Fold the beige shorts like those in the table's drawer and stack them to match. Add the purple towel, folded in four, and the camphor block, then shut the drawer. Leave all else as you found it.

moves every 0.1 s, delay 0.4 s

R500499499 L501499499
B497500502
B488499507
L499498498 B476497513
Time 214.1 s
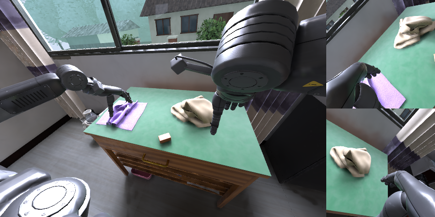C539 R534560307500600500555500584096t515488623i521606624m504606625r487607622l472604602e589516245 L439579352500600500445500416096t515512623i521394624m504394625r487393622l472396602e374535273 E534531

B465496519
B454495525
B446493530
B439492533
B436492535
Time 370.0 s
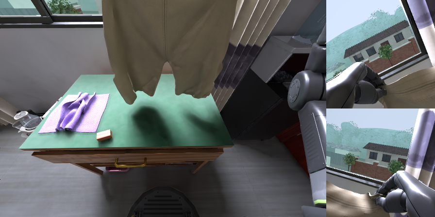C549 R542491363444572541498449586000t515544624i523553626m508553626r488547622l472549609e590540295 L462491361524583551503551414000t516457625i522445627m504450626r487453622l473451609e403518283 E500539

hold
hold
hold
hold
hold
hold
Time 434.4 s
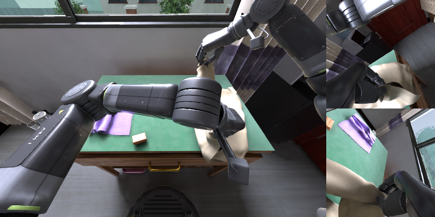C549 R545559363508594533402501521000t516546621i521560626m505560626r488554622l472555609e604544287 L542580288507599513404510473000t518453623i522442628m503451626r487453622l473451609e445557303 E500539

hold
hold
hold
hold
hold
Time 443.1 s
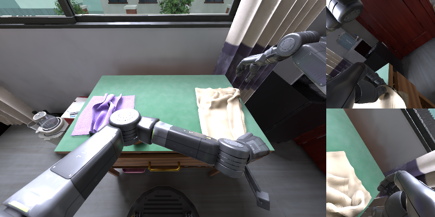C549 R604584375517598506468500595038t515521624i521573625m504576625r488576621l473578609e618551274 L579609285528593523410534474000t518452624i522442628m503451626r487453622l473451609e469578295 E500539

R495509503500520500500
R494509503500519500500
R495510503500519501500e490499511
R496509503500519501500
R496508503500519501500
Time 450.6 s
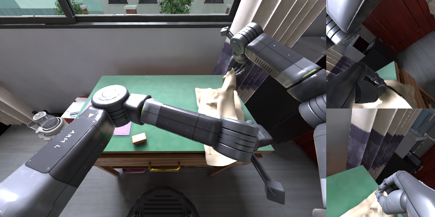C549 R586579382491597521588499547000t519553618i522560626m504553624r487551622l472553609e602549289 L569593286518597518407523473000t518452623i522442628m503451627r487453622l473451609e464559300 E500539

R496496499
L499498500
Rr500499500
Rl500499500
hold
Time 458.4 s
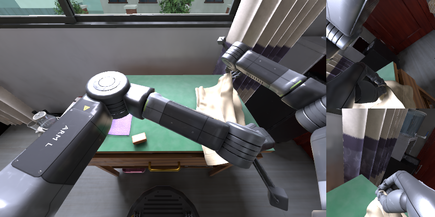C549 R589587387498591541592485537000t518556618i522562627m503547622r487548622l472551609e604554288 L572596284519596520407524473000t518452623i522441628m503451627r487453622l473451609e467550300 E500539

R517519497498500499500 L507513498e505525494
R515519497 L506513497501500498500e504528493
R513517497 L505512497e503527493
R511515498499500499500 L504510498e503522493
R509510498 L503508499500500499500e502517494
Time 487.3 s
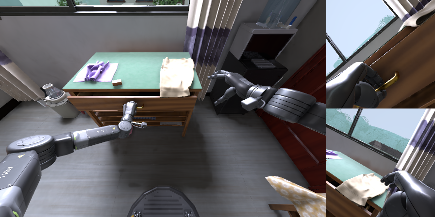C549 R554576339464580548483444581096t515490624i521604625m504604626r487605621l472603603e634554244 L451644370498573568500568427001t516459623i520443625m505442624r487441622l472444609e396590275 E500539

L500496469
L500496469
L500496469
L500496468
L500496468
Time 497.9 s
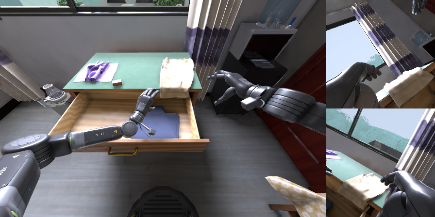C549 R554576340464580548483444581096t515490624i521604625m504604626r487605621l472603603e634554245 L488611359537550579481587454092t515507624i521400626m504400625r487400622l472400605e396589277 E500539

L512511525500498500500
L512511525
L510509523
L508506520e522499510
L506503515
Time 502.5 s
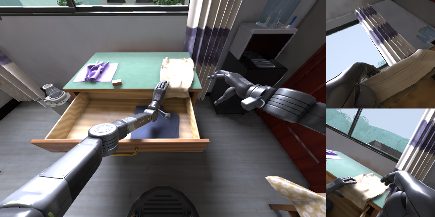C549 R553576339464580548483444581096t515490624i521604625m504604626r487605621l472603603e634554244 L503626397535537586486593466096t515510623i521396625m504396625r487395622l472397603e445595291 E500539

L498499492501500499500t500491502m500502500r500508500l500505503
L497498491t501477504i499512503m500506501
L498496492t500496500i500504500m500504500r500502500l500501501
L498495492t500501499i500503499m500505500r500504500l500502501
L499496492m500504500r500505500l500503501
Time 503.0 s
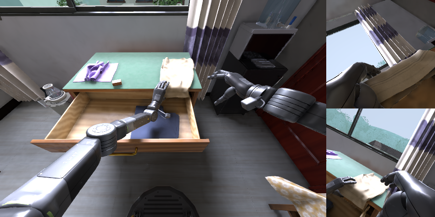C549 R553576339464580548483444581096t515490624i521604625m504604626r487605621l472603603e634554244 L503626396535537586486593466095t515508624i521399625m504397625r487397622l472399604e443595291 E500539

L499496493t500501499i500502499m500505500r500504500l500504502
L499495494t500497500i500505500m500505500r500505500l500505502
L499494494500501500500m500504500r500504500
L498495494t500496500i500506500m500505500r500505500l500504501
L499495494m500505500r500504500l500503501
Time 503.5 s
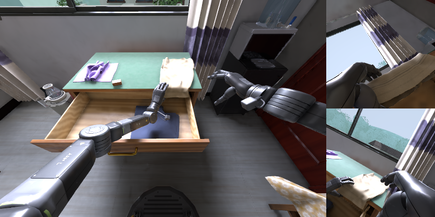C549 R553576339464580548483444581096t515490624i521604625m504604626r487605621l472603603e634554244 L502625392535536587487593467081t515501625i521405625m504404626r487406622l473405607e438596290 E500539

L499495494t500495500i500505500m500505500r500505500l500504501
L499495494t500497500i500504500m500505500r500505500l500503500
L499495495t500495500i500506500m500505500r500505500l500505500
L499495495t500497500i500504500m500505500r500504500
L498494496t500495500i500505500m500505500r500505500l500505500
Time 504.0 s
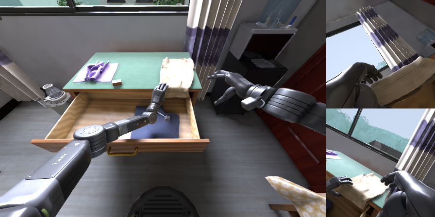C549 R553576339464580548483444581096t515490624i521604625m504604626r487605621l472603603e634554244 L502623390535536586486593467069t515496625i521413625m504412626r487412622l473411609e433596290 E500539

L499494496m500505500l500503500
L499495496
L499496497t500497500
Lt500496500
Lt500499500i500501500m500501500r500501500l500501500
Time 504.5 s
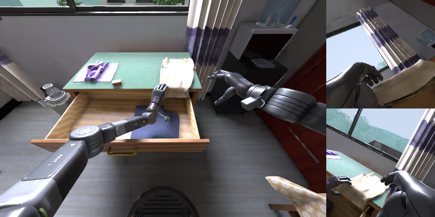C549 R553576339464580548483444581096t515490624i521604625m504604626r487605621l472603603e634554244 L502621388535536586486593467056t515491625i521420625m504419626r487419622l473418609e430596289 E500539

Lt500493499i500505500m500504499r500507500l500506500
Lt499498500i500501500m500500499r500501500l500500499
L499498498t500497500i500501500m500501500r500504500l500503500
L499496498t500490499i500505500m500504500r500505500l500505500
L499495498500499500500t500495500i500503500m500503500r500502500l500503500
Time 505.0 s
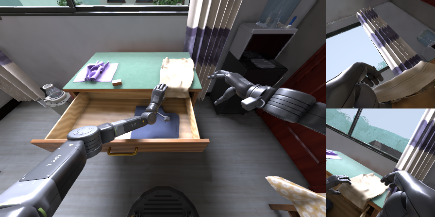C549 R553576339464580548483444581096t515490624i521604625m504604626r487605621l472603603e634554244 L502620387535536586486593467050t516487625i521422625m504422626r487421622l473420609e429595289 E500539

L499494498t500489498i500506499m500503499r500504500l500504500
L499495498t499500500i500502500m500501500r500501500l500501500
L499494498t500494499i500503500m500501500r500505500l500504500
L499494498t501485497i500508499m500504500l500504500
L499494498t500498500i500502500m500503500r500502500l500502500
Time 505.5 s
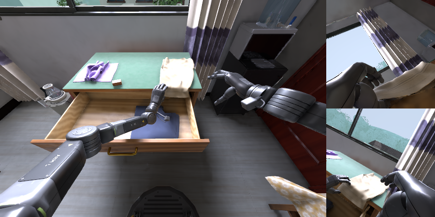C549 R553576339464580548483444581096t515490624i521604625m504604626r487605621l472603603e634554244 L502619387535536587487593467036t516479624i521427625m504427625r487427622l472426609e428595289 E500539

L499494498t499500501i500503500m500504500r500502500l500503500
L498494499i500500501m500504501
L498495499t499499501i500503501r500504500l500504500
L498495499m500504500
L499495498t500495500i500505500m500505500r500505500l500504500
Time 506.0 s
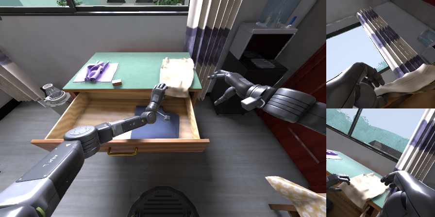C549 R553576339464580548483444581096t515490624i521604625m504604626r487605621l472603603e634554244 L502617386535536587487593467022t516469623i521434625m504430625r487432622l472430609e426595289 E500539

L499494498t501492498i500505498m500503499r500506500l500506500
Lt502481494i500510496m500505498r500506500l500506500
Lt500498500i500502500m500501500r500502500l500502500
Lt500495499i500503500m500502500r500503500l500503500
Lt501486494i499508497m500504498
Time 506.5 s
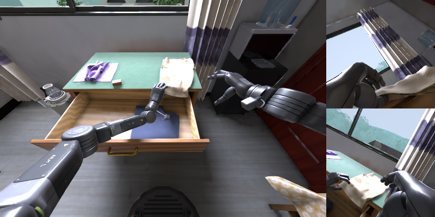C549 R553576339464580548483444581096t515490624i521604625m504604626r487605621l472603603e634554244 L502615386535536587487593467018t515470625i521438626m504437625r487437622l472435609e425594289 E500539

Lt504468484i499518493m500510496r500503500l501504500
Lt504465480i499520491m501511496r500502500
Lt504467480
Lt504466479i499522490m501510496r500503500l500502500
Li500523490
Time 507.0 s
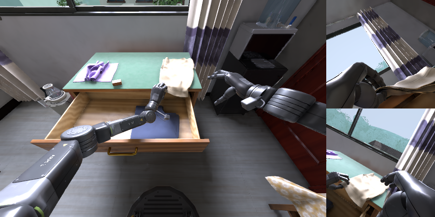C549 R554576339464580548483444581096t515490624i521604625m504604626r487605621l472603603e634554244 L502615386535536587487593467003t516460622i521443624m504440624r487443622l472441609e425594289 E500539

Lt505466479i500524489m500510496l500502500
Li499525489m500511496r500502500l500502500
Lt504465479
Lt504464478m500511495
Lm500511495r500502499l500501500
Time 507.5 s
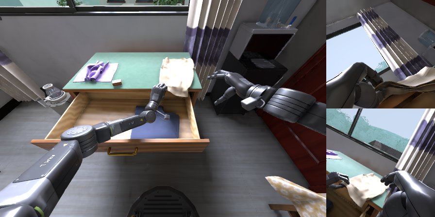C549 R554576339464580548483444581096t515490624i521604625m504604626r487605621l472603603e634554244 L502615386535536587487593467000t517458622i521442625m505443624r487446622l473444609e425594289 E500539

R499499500t500505501i500495501m500498500r500497500l500498501 L499497500i497525488l500502500
R497502505503500500500t500507501i500493501m500496500r500495500l500496502 L499492501496500500500t504463477
R495505512505500500500r500495500l500497502 L498485503492500500500e491488504
R494509519508500501500m500496500r500495500l500499500 L497478505487500500500m501511495e487481506
R493510524510500501500t500504500i500497500m500496500r500495500l500498501 L496473508484500500500i497526488r500501500e487476508
R492512525511500501500t500504500i500496500m500496500r500495500l501495502 L497470509483501500500e488471511
R492511525511500501500t500504500m500496500r500495500l500496502 L497469510483501500500t504462477m502512494e491464514
R492511525510501501500i500497500m500496500 L496470511483501500500l500501500e495457515
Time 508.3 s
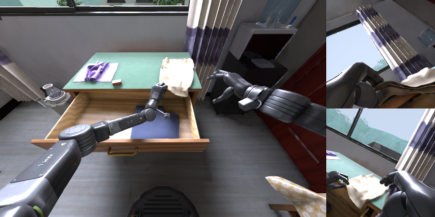C549 R553577342464578551483441579088t515496625i521597626m504601626r487600621l472600604e633555246 L502613386535540585487591462000t518458622i522443625m503444624r487449621l472448609e423593290 E500539

R492509524509500500500m500496500 L495470513483500500500i497526487r500501500
R493508521508500500500t500507500i500497500m500499499 L495473513485500500500
R494507518507500500500t500501500i500500499m500499500 L495477512487500500500i497527487
R495505514506501501500t500505500i500498500m500498500 L495482509489500500500
R496502510504501501500t500497500i500501500m500499500 L496486506492499499500
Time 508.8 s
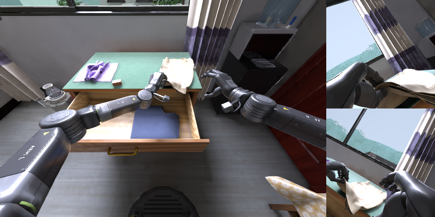C549 R549583355463568563484428568078t515501625i521593626m504595626r487593621l473593608e629564255 L500600391535562570486577438000t518458623i522443626m505445625r487450621l472448609e418577295 E500539

Rm500499500 L497491503t504461476m499513494
R498498501501500500500
hold
R499499499 Ll500501500
Lr500501500
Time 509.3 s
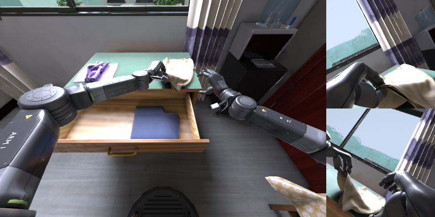C549 R547587364463561570485421560071t515505625i521590625m504592625r487592621l472594608e624574260 L498591396536575556486563423000t518459623i521443626m506445625r487451621l472449609e419558299 E500539

hold
hold
R498498498 L499499499
hold
hold
L499499498
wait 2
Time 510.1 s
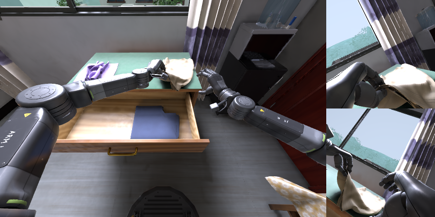C549 R547587365463560571485421560074t515502625i521591626m504592625r487592621l472594608e624575260 L498590397536576555487562423000t517458623i521443626m503445625r487452621l472450609e419557299 E500539

hold
R494501499501500500500t500499500r500497500l500498501 L493502498502500500500
R489504499502500500500t500507500i500496500m500498500 L487506497505500500500
R482508499502500499500t500501500i500498500r500498500 L481511496508500500500
R479509499503500499500t500505500i500497500m500498500 L479513494510500500500
R477511498503500500500t501516499i500491500m500494499e487517509 L477514492511500500500e482534486
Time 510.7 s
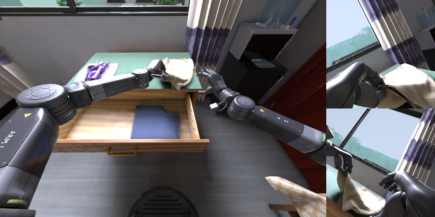C549 R546587365463560571485421559074t515502625i521591626m504592625r487592621l472594608e624575260 L498590396536575555487562423000t517458623i521443626m503445625r487452621l472450609e419558299 E500539

R478511498503500500500t500499500i500501500m500499500e487517509 L478514491511500500500e483534484
R479511499503500500500i500503500e486517508 L478513490511500500500e485534483
R479511499503500500500e485517508 L478514489510500500500e486534481
R479511499503500500500 L478512488510500500500e487531480
R479511498 L480513486509500500500
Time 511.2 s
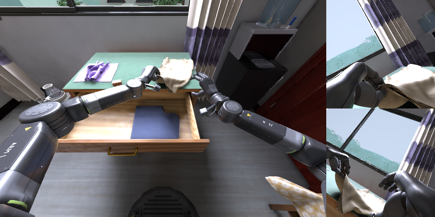C549 R537592364463557573485419556058t515513625i521584626m504587625r487590621l472592608e619582263 L489596394535567566487573433000t518458623i521443626m503445625r487452621l472450609e412570294 E500539

R482510498502500500500 L482511487509500500500
R485508499502500500500 L485509488508500500500
R489506499 L489506490506500500500
R492504499501500500500 L493504492504500500500
R495501499 L496501496
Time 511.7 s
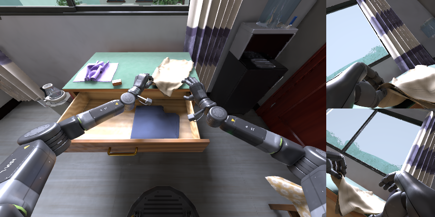C549 R527597364463554575485416553069t515505625i521589626m504589625r487590621l472592608e613590267 L479603389535555576486583446000t518458623i521443626m503445625r487452621l472450609e405585285 E500539

R498500499 L498500498
hold
hold
hold
hold
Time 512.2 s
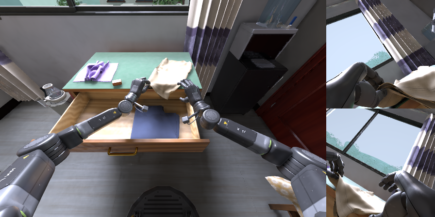C549 R523600364463553577485415551070t515504625i521589626m504589625r487590621l472592608e608594268 L475606386535549580486587453000t518458623i521443626m503445625r487452621l472450609e402593279 E500539

R501499499
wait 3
Re501494503
Re504484508
Re506476512
Re505473514
Re504473514
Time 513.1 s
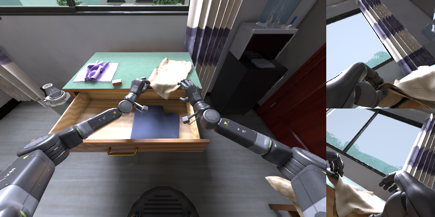C549 R523600364463553576485415551070t515504625i521589626m504589625r487590621l472592608e608594268 L475606386535549580486587452000t518458623i521443626m503445625r487452621l472450609e402593279 E500539

Re502473514
R500499499e501473514
Re499472514
R499499499e497472515
Re496471515
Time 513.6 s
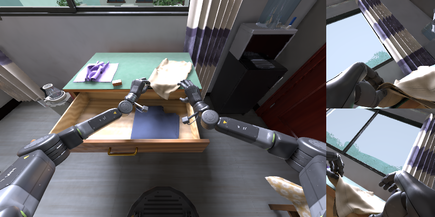C549 R523600364463552577485415551070t515504625i521589626m504589625r487590621l472592608e611584273 L475606386535549580486587452000t518458623i521443626m503445625r487452621l472450609e402593279 E500539

Re494472514
Re492471514
Re490471514
Re490474513
hold
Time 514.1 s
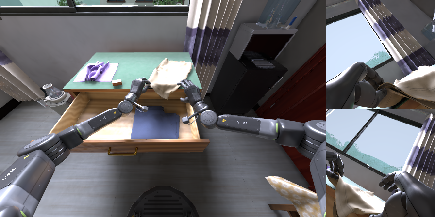C549 R523600364463552577485415551070t515504625i521589626m504589625r487590621l472592608e610570280 L475606386535549580486587452000t518458623i521443626m503445625r487452621l472450609e402593279 E500539

hold
hold
hold
hold
R495503501t500497500i500503500m500504500r500503500l500503499
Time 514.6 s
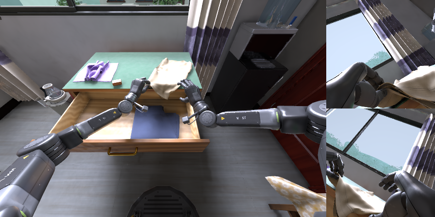C549 R523600364463552577485415551070t515504625i521589626m504589625r487590621l472592608e607557285 L475606386535549580486587452000t518458623i521443626m503445625r487452621l472450609e402593278 E500539

R490507502500501499500t500491500i500509500m500509500r500509500l500507497
R484512504500502498500t500490500i500509500m500510500r500509500l500507497
R481514505501502498500e477509515
R480515507501502498500
R480515507500502498500r500501500
R481515507500503498500
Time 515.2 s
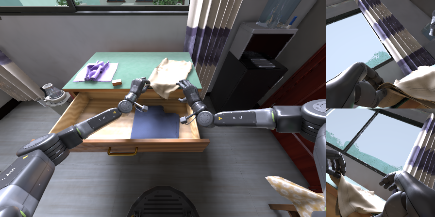C549 R521602365464553577485415551081t515499625i521595626m504595625r487596622l472596606e605558287 L475606386535549580486587452000t518458623i521443626m503445625r487452621l472450609e402593278 E500539

R481514507501503498500
R482514507501503498500
R483514508500502498500e476510509
R484513508500502498500e476509508
R484513508501502498500e476511507
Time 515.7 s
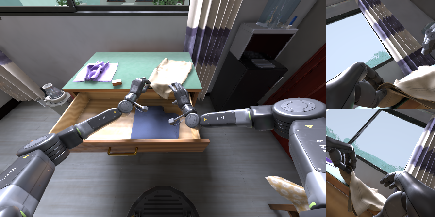C549 R511610369469554578484416551090t515494625i521599626m504599625r487600622l472599605e594564293 L475606386535549580486587452000t518458623i521443626m503445625r487452621l472450609e402593278 E500539

R485515509502502499500e475516505
R486515512504501501500e474518503
R488514515505500502500
R489511517506500502500
R491506519506500501500
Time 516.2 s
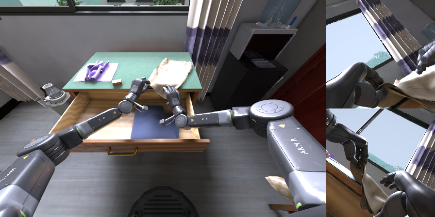C549 R503618373474554580483416551090t515494625i521599626m504599625r487600622l472599605e583570297 L475606386535549580486587452000t518458623i521443626m503445625r487452621l472450609e402593278 E500539

R492501520505500501500
R495498520504500501500e482515498
R496497518504500502500
R499498514
R498497510502500501500
